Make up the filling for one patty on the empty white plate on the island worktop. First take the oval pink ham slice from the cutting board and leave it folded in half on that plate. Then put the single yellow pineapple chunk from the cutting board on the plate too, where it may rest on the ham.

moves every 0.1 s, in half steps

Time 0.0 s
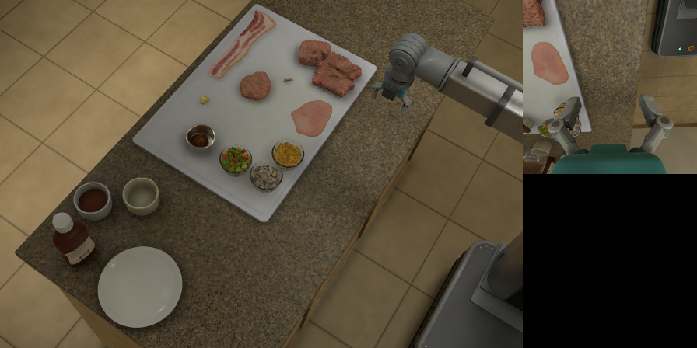C562 R592814472500600500583500444070e612765456

hold
R497500501501498498500
R493500503504492498500
R487500506510484495500
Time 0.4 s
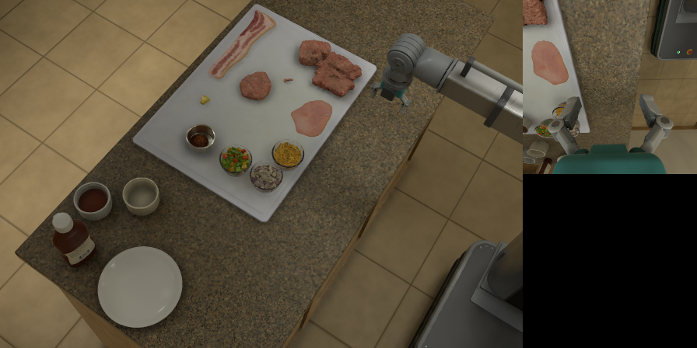C562 R591814472501600503585500447070e611765456

R480498509515476491500
R472496510521468490500
R467492514526460488500
R463488517530456491500
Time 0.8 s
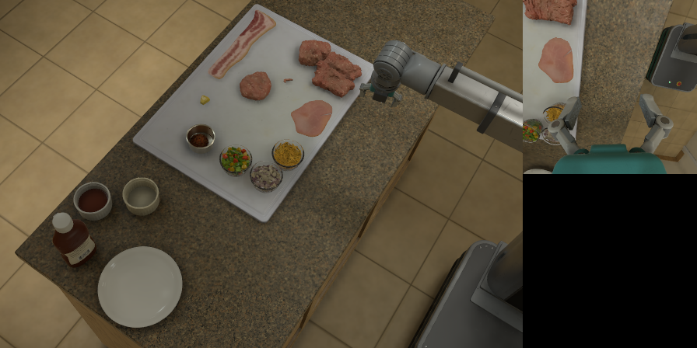C562 R585813475506598520596500471070e604765452

R461486516533454493500
R461482516534454496500
R461480516532454499500
R460476517532456502500
